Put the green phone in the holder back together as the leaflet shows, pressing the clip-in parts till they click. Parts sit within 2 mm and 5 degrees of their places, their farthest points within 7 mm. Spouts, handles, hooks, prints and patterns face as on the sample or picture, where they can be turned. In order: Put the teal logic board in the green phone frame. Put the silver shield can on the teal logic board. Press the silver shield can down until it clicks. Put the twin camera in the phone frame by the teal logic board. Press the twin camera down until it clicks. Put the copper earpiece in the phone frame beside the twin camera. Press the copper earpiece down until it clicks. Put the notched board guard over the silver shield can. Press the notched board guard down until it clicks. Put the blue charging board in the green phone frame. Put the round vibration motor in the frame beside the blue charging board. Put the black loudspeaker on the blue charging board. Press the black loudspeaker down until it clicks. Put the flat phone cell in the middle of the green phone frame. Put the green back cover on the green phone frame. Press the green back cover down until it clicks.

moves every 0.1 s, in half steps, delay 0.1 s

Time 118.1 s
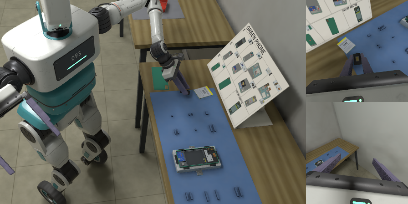C549 R441670348570549447433519429128e349693362 L564765495558579480468500405029e516691580

L489478400500534500500
L489482400500534500500
L488484402498534499500
L485486403498534499500
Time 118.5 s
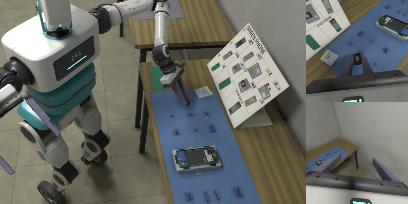C549 R441670348570549447433519429128e349693362 L562761473551579466445500417029e525687569

L485488403500536500500
L488490402500536500500
L487492404499534502500
L485492403497534501500
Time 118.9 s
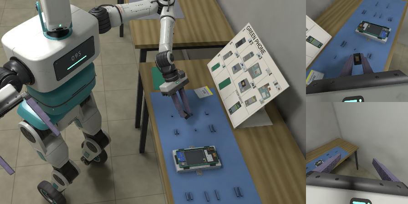C549 R441670348570549447432519429128e349693362 L559758452540579454425500434029e531685555

L485494403498534499500e521484433
L485496403500534500500
L488498402500534500500
L487504404498534499500
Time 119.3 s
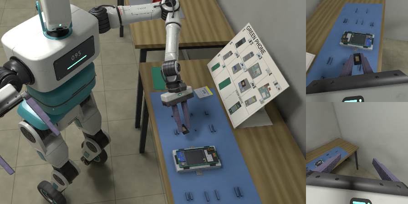C549 R441670348570549447432519429128e349693362 L556758430527579445410500456029e536682539

L487506410498532499500
L488510419498530499500e504504432
L489514433498524499500e502510438
L493518449500518500500
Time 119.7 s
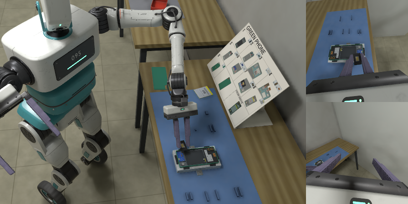C549 R441670348570549447432519429128e349693362 L553760412514579440403500477029e537684524

L496520468500512500500
L498518484
L500510496499502497500
L500504500
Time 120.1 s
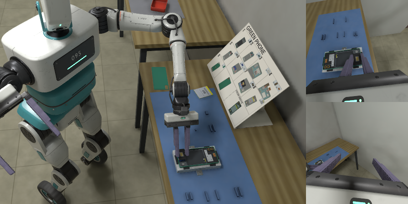C549 R441670348570549447433519429128e349693362 L553763408511579439402500482029e537687520

L500500500500500500500
L500500500
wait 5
L500502500
L500504500
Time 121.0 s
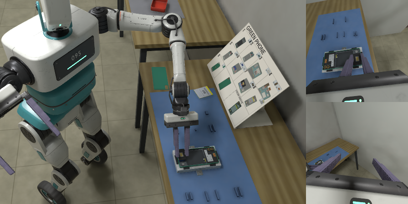C549 R441670348570549447433519429128e349693362 L553764408511579439402500482029e537687519

L500506500
L500506500
hold
hold
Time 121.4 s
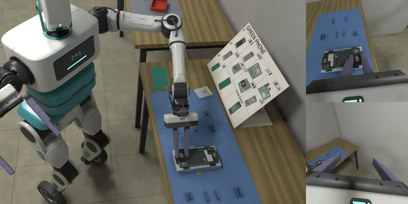C549 R441670348570549447433519429128e349693362 L553765408511579439402500482029e537687519

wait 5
L500500500500500500504
hold
hold
hold
hold
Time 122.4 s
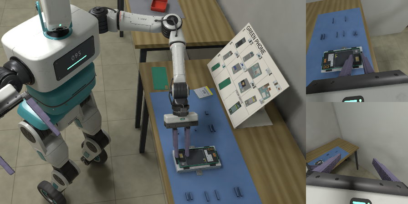C549 R441670348570549447433519429128e349693362 L553765408511579439402500482033e537687519

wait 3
L500498500
L500496500
L501496498
hold
hold
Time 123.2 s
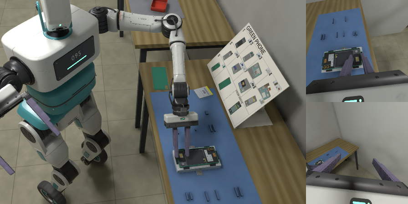C549 R441670348570549447433519429128e349693362 L553764407511579439402500482033e537687519

L500502500500500500467
hold
hold
hold
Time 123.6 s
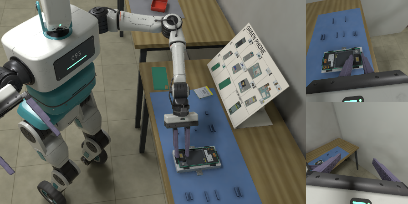C549 R441670348570549447433519429128e349693362 L553764407511579439402500482010e537687519

hold
hold
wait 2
L500506500
L498518504504500502500
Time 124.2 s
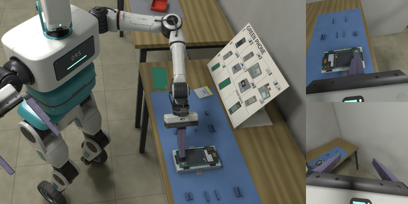C549 R441670348570549447433519429128e349693362 L553765407511579439402500482000e537688519

L498528510506500502500
L497538514507500505500
L497548518509500506500
L497550518511500505500
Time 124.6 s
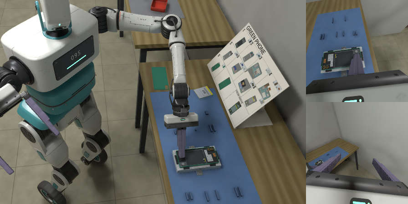C549 R441670349570548447433519429128e349693362 L553765407510579439402499483000e537689519

hold
hold
L496556520
L496562520513500505500
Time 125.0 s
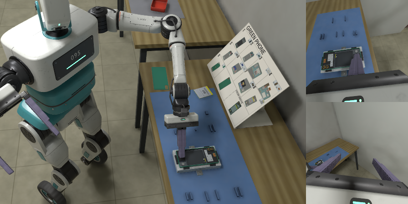C549 R441670349570548447433519429128e349694362 L553765408510578439402499483000e537689519

L495566522
L495570524
L495570524516498504500
hold
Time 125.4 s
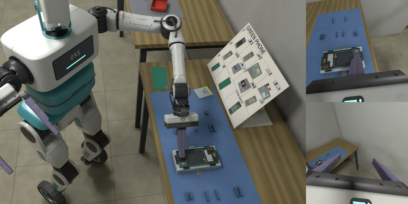C549 R440670349570548447433519429128e349693362 L553765408510578438402499483000e537689519

hold
L496546516511500505500
L499524508508500501500
L498506504504500500500
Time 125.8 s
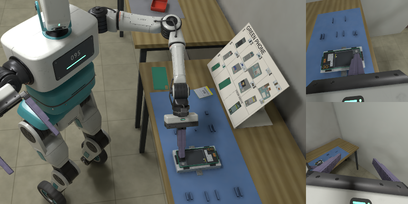C549 R441670348570548447433519429128e349694362 L553765407511578439402499482000e537689519

L500490500503500499540
L504478506500496500540
L507472514500492500540
L512476533500482500540e499470528
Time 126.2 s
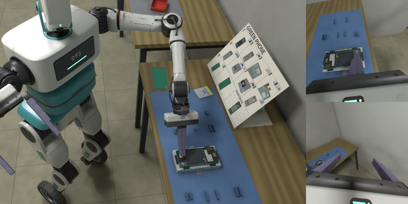C549 R441670348570549447433519429128e349693362 L553761409513578439402500479000e537686521

L520480551498474499540e499468540
L524482562498468499540
L528488570498464499538
L529492572498462499500
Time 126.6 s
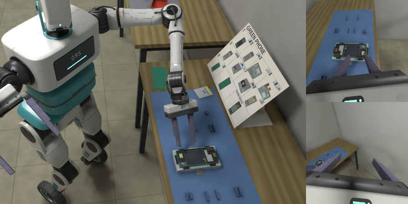C549 R441670348570548447433519429128e349693362 L559757422527577443410500457074e536681532

L529494572498462499500
L530494570498462499500
L527498572498462499500e493502543
L527500572498462499500e493498534
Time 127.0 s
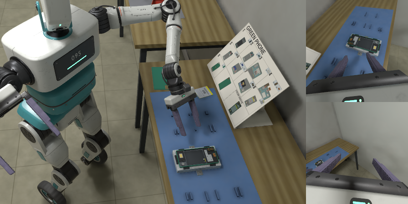C549 R441670348570548447433519429128e349693362 L565756438543576452426500433074e535682542

L527500572498462499500e493504534
L529502572501462498500e493506532
L528502574501462498500
L528502574499462497500
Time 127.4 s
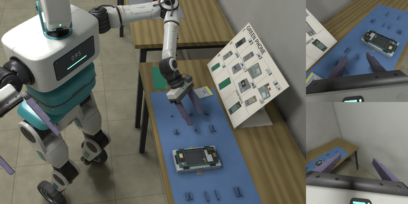C549 R441670348570549447433519429128e349693362 L571756454556575465448500415074e533684549

L527504572499462497500
L527506572501462498500
L526506573501462498500e495502511
L526508573499462497500e495500511
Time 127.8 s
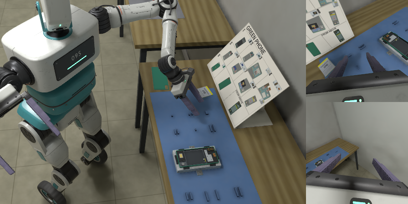C549 R441670348570549447433519429128e349693362 L577757470565574483474500403074e532685554

L526508573499462497500
L526510573501462498500
L524510573501462498500
L524512573502462496500
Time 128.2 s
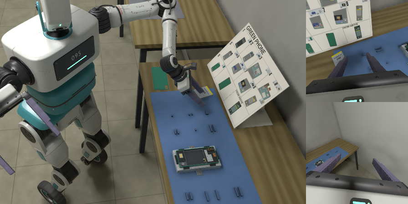C549 R441670348570548447433519429128e349693362 L582759486569573502503499400074e531687557

L524514573502464496500
L524518568501466498500e499502502
L522518563501466498500
L518520551501472498500
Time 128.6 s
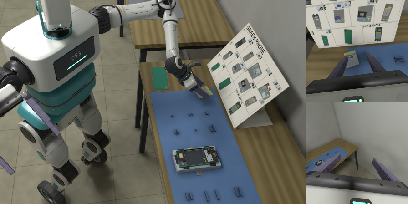C549 R441670348570549447433519429128e349693362 L588763502567571520530499405074e531688557

L514522540503480499500
L508522527503486499500
L505518515500492500500
L501512507
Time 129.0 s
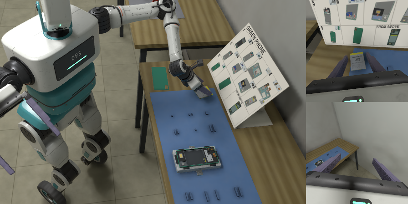C549 R441670348570549447433519429128e349693362 L590767508565571529541500409074e531690556

hold
hold
hold
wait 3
L500510500
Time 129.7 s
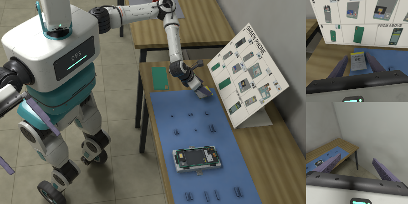C549 R441670348570549447433519429128e349693362 L590768508564571529541500409074e531690557

L501520498
L501522498
L500518500
L500510500
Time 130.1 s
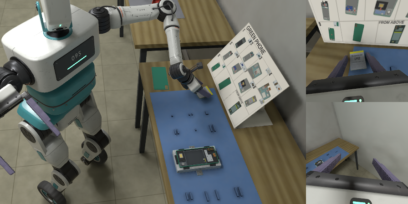C549 R441670348570549447433519429128e349693362 L590772508564571529541500409074e532692555

hold
hold
L500500500500500500486
hold
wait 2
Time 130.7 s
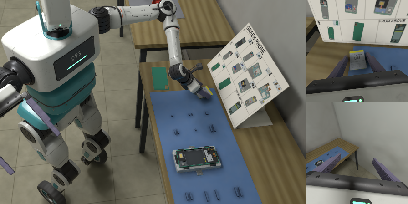C549 R441670348570549447433519429128e349693362 L590772508564571529541500409062e532692555

hold
hold
L499488493
L495476481
L490466455500502500500
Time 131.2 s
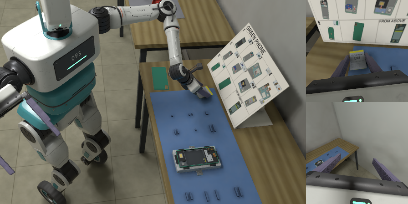C549 R441670348570549447433519429128e349693362 L590770507564571529541500409062e532692554

L485464431500506500500e515482452
L482468411500508500500
L480472401500506500500
L478478396500506500500
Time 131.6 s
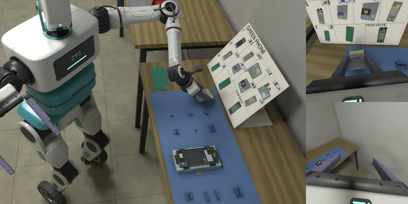C549 R441670348570549447433519429128e349693362 L586763491566571526537500407062e536689541

L477480393500508500500
L477482393500508500500e504490411
L477486393500508500500
L477488391498508499500
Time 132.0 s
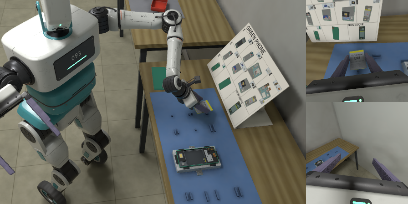C549 R441670348569549447432519429128e349693362 L581759468567571523532500405062e537688521

L477492393498508499500
L478492394500508500500
L477494391500510500500
L477498391498510499500
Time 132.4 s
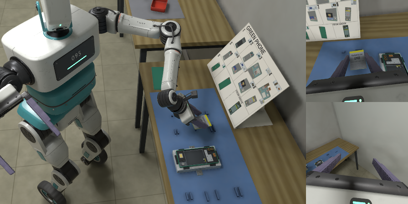C549 R441670348569549447432519429128e349693362 L577757447568571519527500404062e534689506

L477502393498508499500
L478506400500508500500
L481510408501508498500
L485514425499506497500
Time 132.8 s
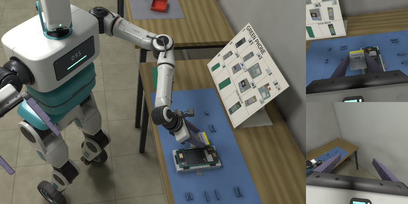C549 R441670348569549447432519429128e349693362 L571758421569571515521501402062e523693482

L487518441498506499500
L493520465
L499520482
L500510494
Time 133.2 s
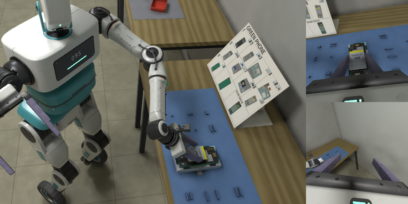C549 R441670348570549447432519429128e349693362 L569762410569571513518500402062e516697474

hold
hold
L502500501
hold
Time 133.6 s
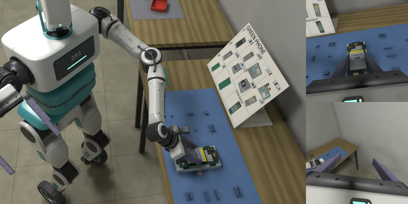C549 R441670348570549447433519429128e349693362 L569763410570571513518500402062e516697474

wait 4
L500502500
L500506500
L500508500500502500500
L500506500
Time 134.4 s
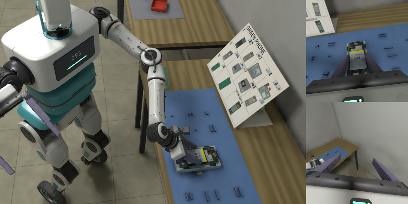C549 R441670348570549447433519429128e349693362 L569764410570571512517500401062e516698474

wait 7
L500500500500500500505
hold
hold
hold
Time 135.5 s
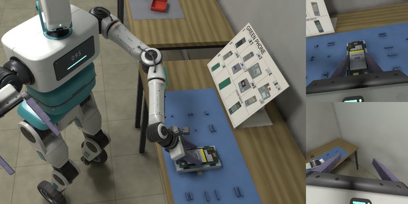C549 R441670348570549447433519429128e349693362 L569765410570571512517500401067e516698474

hold
hold
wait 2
L497490507500502500521
L495480517500508500500
